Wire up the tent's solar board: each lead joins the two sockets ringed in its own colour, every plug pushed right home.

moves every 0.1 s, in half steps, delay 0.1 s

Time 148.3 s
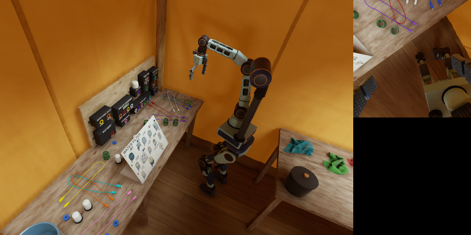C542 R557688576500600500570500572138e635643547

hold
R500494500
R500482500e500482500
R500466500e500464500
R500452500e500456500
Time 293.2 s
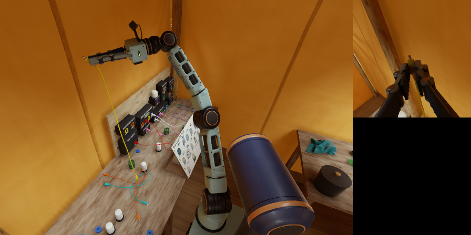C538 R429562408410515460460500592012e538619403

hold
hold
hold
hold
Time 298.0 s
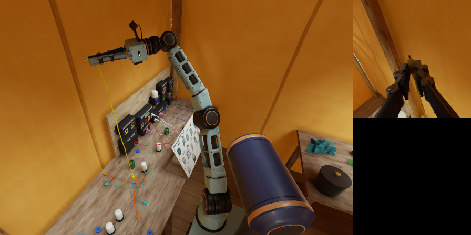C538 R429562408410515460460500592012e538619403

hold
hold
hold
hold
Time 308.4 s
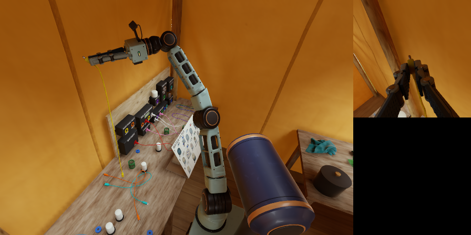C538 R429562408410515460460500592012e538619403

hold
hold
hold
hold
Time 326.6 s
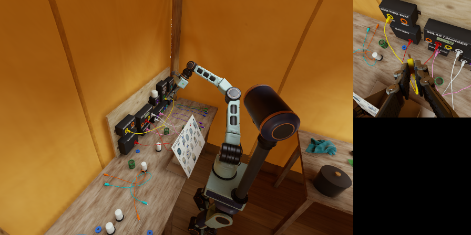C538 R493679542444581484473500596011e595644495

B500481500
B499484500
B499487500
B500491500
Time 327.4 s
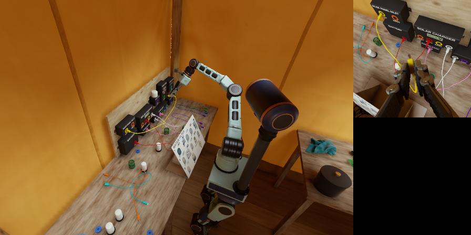C538 R498679552444581484473500596011e600644505

hold
hold
hold
R486520508501504498500
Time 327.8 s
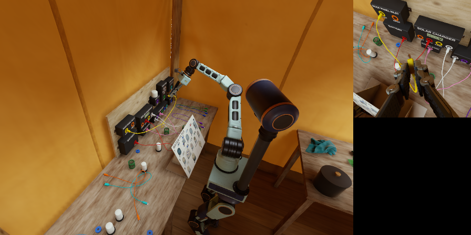C538 R498679552444581484473500596011e600644505

R473544516501510496500
R457566525500518496500
R450582531500528494500
R448594532503534492500
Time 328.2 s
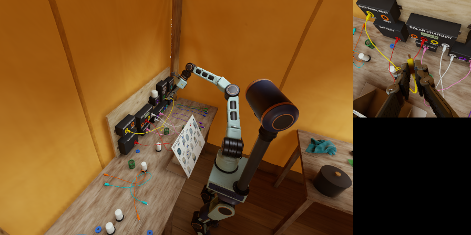C538 R491689556445583489482501598011e597646506

R447600529503538492500e473508505
R452604525501542492500e466508505
R458608521501542492500e461502501
R466610511502540494500e464500499
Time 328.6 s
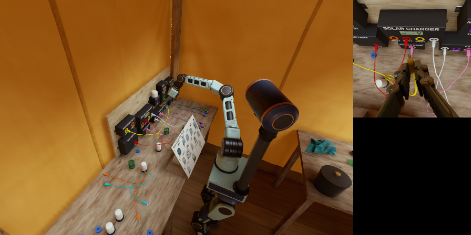C538 R480712562450586505511501599011e589648508

R474612501501538498500
R484614492500532500500
R483612487500524500500
R470598495500514500500
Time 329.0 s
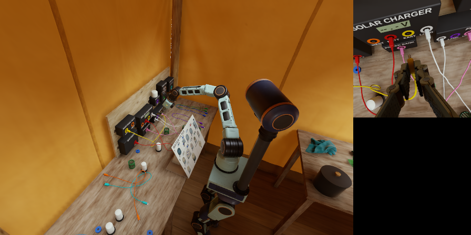C538 R475737562454587517536500593011e581649508

R457578507
R454550515e452550514
R458526514e462540510
R476510508e478520502
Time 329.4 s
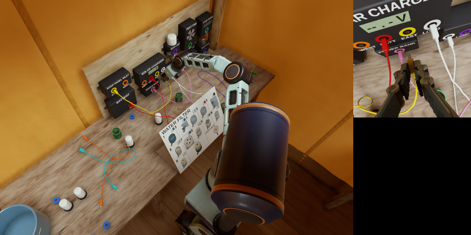C556 R488765501464587533569501573011e568671415

R494502506e492504502
hold
hold
hold
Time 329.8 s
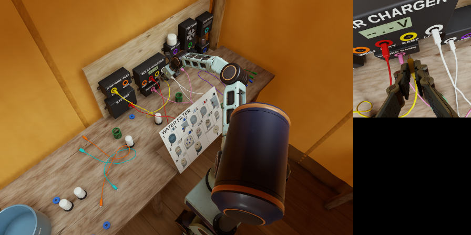C556 R486765502464587534569500572011e565673416

R494500510
R488498522
R484500526502500498500
R486500524
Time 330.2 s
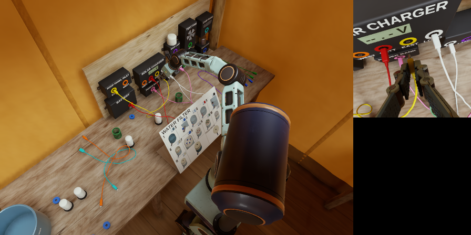C556 R485765505464587533569500573011e564675417

R486498520
R488500516
R488502512
R490500510
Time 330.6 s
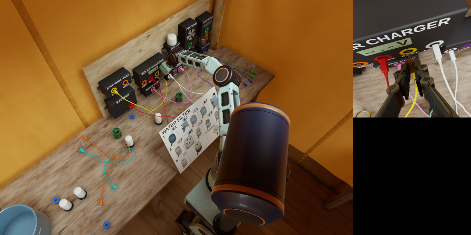C556 R482765509465587534569499573011e559679419

R492498508
R492500508
R488500510
R486500512
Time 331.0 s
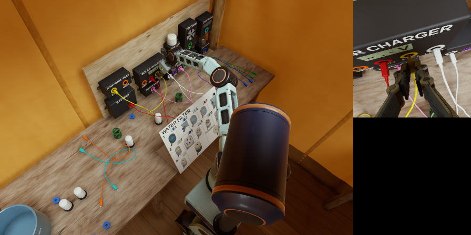C556 R481765510465588534569499573011e556681419

R484500516
R482500518
hold
hold
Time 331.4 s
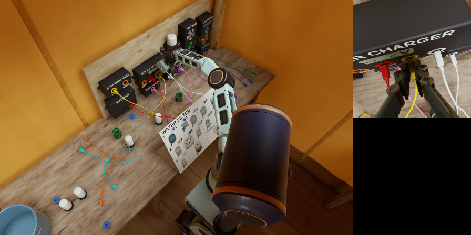C556 R479765511466588533569499573011e554683420

hold
R494500506
R500500500502500504524
hold
R500500500502500502500
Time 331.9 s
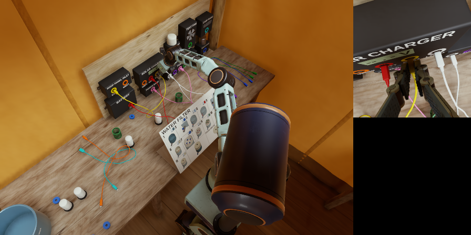C556 R479765511465588533569500573012e554682420

hold
hold
hold
R502496498
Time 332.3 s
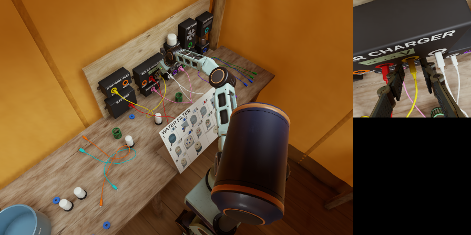C556 R479765511465587534569500573035e555682419

R508480488e520484496
R518462472
R538464438500494500500
R552478408500488500500
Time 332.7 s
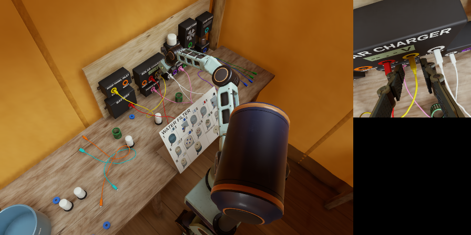C556 R481761508465587534569499572035e559677418

R546492390498480500500
R524502382498472500500e576458464
R494512380498464502500
R472516380498460502500
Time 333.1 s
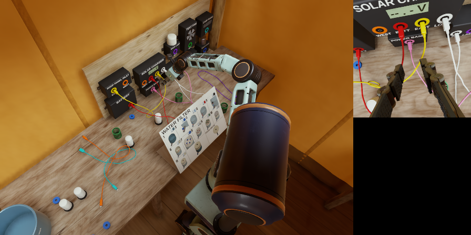C556 R490758486461587530559499581035e576663409

R452520382498458500500
R442522386498454500500
R438522392498452502500e508532514
R438522392498450502500e504542520
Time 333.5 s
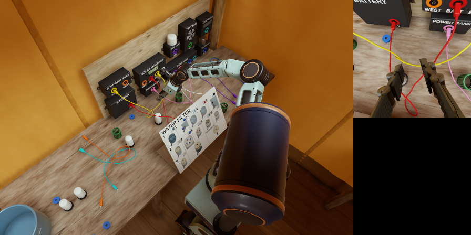C556 R482762461453587516531499595035e581661407

R438522392498448502500e494546524
R438522390498446502500e484550528
R438522390498446502500e472552530
R438522390500444502500e464552530
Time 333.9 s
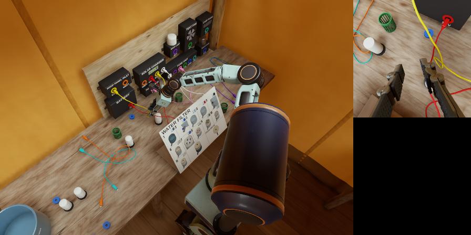C556 R469767437450586497493500600035e580670412

R440524390500444502500e450556530
R440522392498446500500e444550526
R440522392498444500500e430552524
R440522392498444502500e420552520
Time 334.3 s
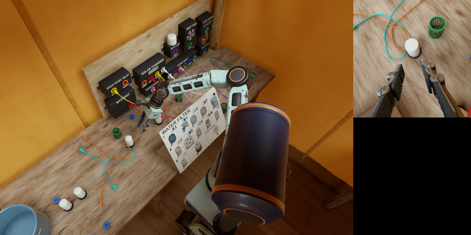C556 R456772413455586476453500588035e570681418

R440522392498446502500e410550514
R440522390498446502500e400544506
R440522392498448500500e394544498
R442522394498450500500e388540488
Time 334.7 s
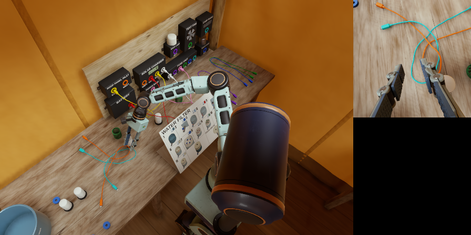C556 R443777389468585458421500561035e550691421

R442522394500452502500e386538478
R440522392500454502500e384538468
R442520394498458500500e384538458
R442522392498460500500e386534448
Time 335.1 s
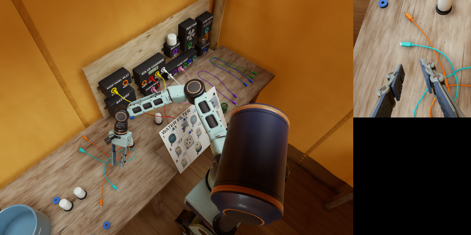C556 R431782365486585449404501528035e525700417

R442526394500464502500e392534438
R442526396500468502500
R446530404500472502500
R454538416500478502500
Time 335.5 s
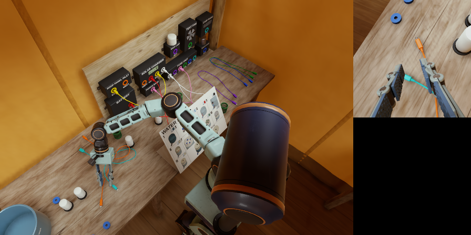C556 R418787342501584446400501499035e500708403

R470544446
R486544474500498500500
R494528494
R498510498
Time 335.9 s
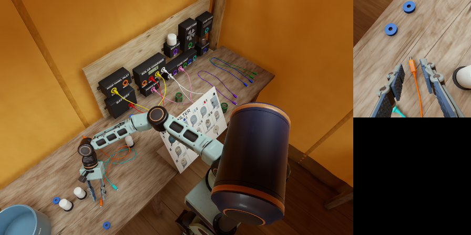C556 R411796329507584446401501489035e488714390

hold
hold
hold
hold
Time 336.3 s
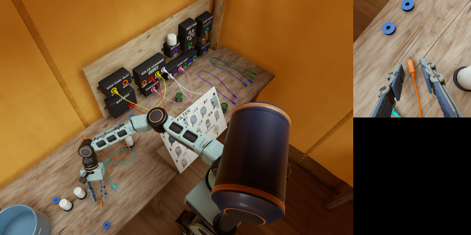C556 R411797329507584446401501489035e488715390

R502500500500500502486
R504504498
R504506496
R504506494
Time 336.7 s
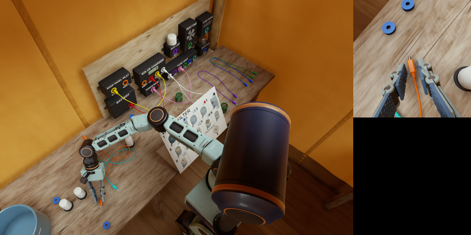C556 R412798329506584446401500489021e489714391

R504506496500502502500e504510506
R502510498
R502512500
R500512500
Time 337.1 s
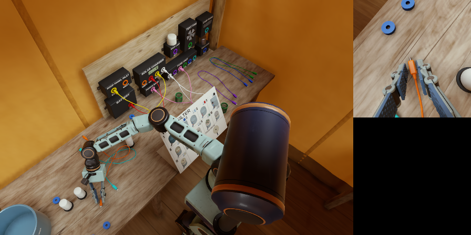C556 R412799328505584446401499490021e490716392

R500512500
R500512500
R500510500
R500510500
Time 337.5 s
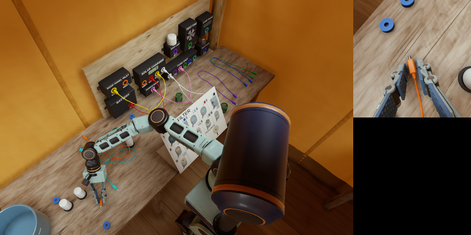C556 R412802328505584446401499490021e490717391

R500500500
hold
hold
hold
hold
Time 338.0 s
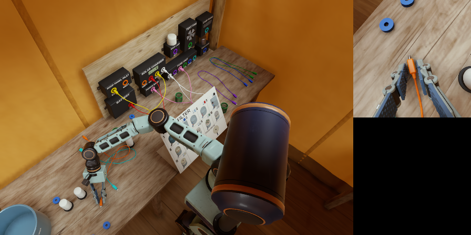C556 R412802328505584446401499490021e489717391

hold
R500500500500500500479
hold
hold
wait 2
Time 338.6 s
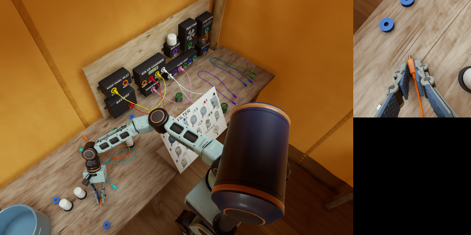C556 R412802328505584446401499490012e489717391

hold
hold
hold
R500478500
R500452502500500498500
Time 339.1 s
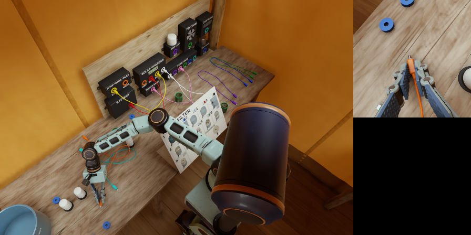C556 R412802328505584446401499490012e489717391

R500424510498502498500
R498406518496506498500
R498392530494512498500e526452530
R498388542492516500500e536454536
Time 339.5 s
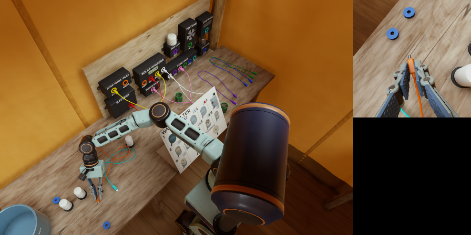C556 R412787330504583445400500492012e491709394

R496388546490518500500e538456534
R496388548490520500500e542454532
R496392546490522500500e544458530
R498390546490524500500e542454526
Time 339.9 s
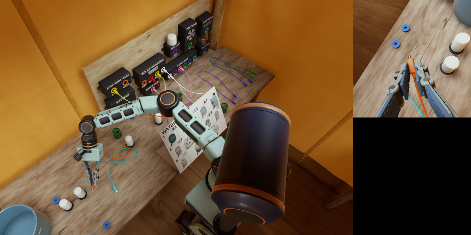C556 R411763339496580440400500506012e500698402

R498388544490526500500e544456524
R498388542488526502500
R496388540488526504500
R496386540488528504500
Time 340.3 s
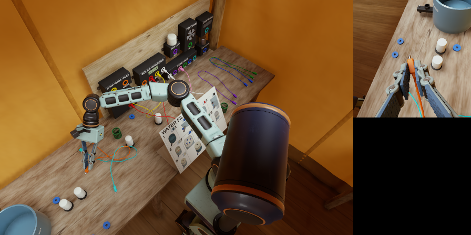C556 R411738349483575436403500525012e510688408

R498386534488530504500
R498386532488530504500e550456510
R498384530490530506500e548460508
R498384526490530506500
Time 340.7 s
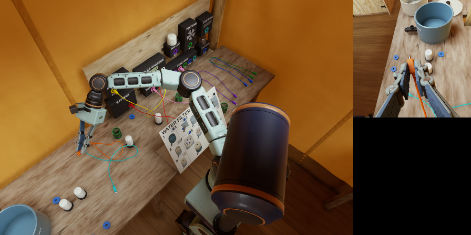C556 R410713357467569436411500546012e521677410

R500382524490530508500
R500382524490530508500
R500384524490528508500
R498382524490528510500e540452486
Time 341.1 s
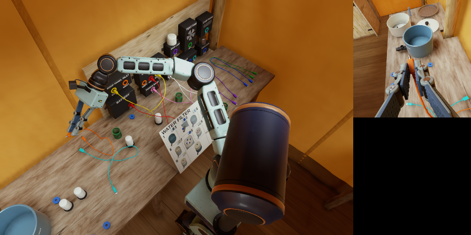C556 R410687362449563441424500565012e531666410

R498382524492528510500e538454482
R500382524492528510500
R500382524492528510500
R500382524494528508500
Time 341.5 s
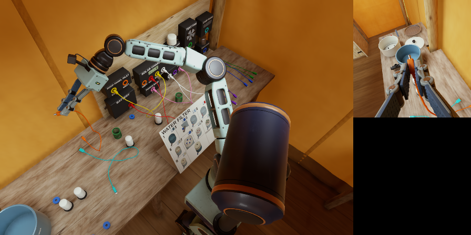C556 R410661367433555450440500580012e539654405

R500380524496526510500
R500384524496524510500e508456462
R500384524496522508500e498462462
R498384524496520508500
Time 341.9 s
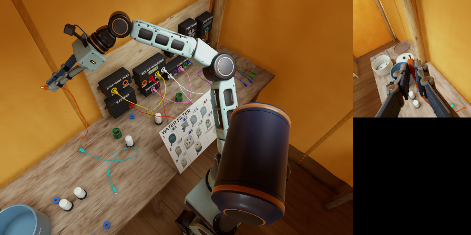C556 R410636373421549462457500590012e543643397

R498392522498518508500
R500402520498514506500
R500422516498510504500
R498444512500508504500
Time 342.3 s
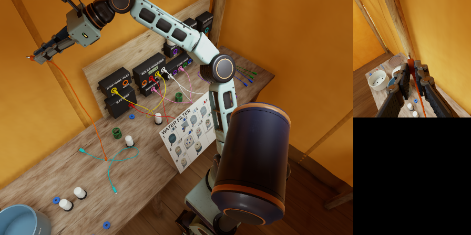C556 R410612377415544471468501595012e539635387

R498472506
R500490502500502502500
hold
hold
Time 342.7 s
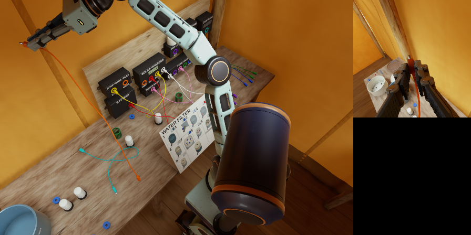C556 R410604379413543474472500596012e535633383

hold
hold
hold
hold
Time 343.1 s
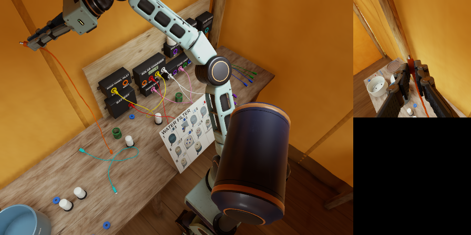C556 R410604379413542474472500596012e535633383

hold
hold
hold
hold
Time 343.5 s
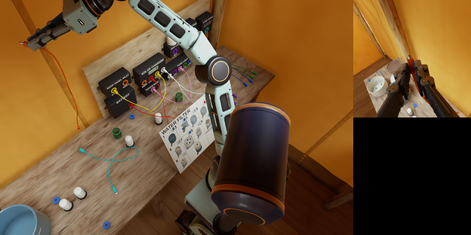C556 R410604379413542474472500596012e535633383

hold
hold
hold
hold
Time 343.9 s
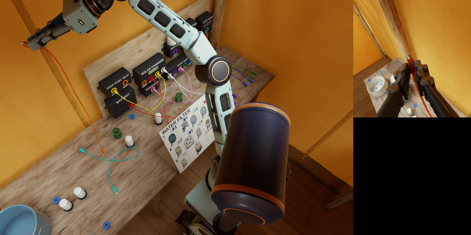C556 R410604379413542474472500596012e535633383

hold
hold
hold
hold
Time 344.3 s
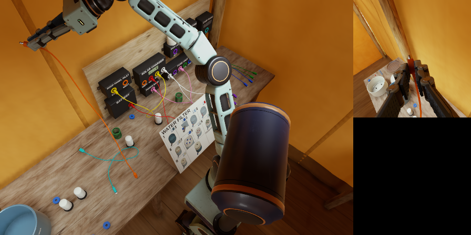C556 R410604379413542474472500596012e535633383

hold
hold
hold
hold
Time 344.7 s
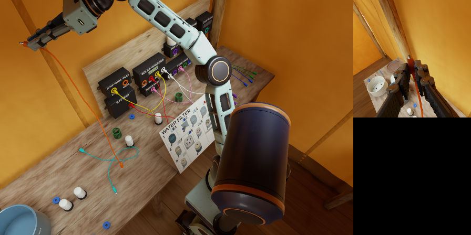C556 R410604379413542474472500596012e535633383

hold
hold
hold
hold
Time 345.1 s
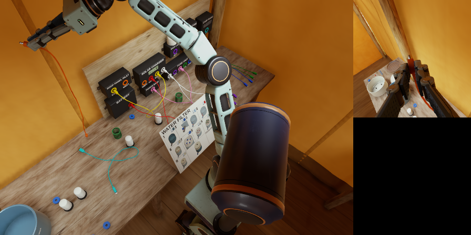C556 R410604379413542474472500596012e535633383

hold
hold
hold
hold
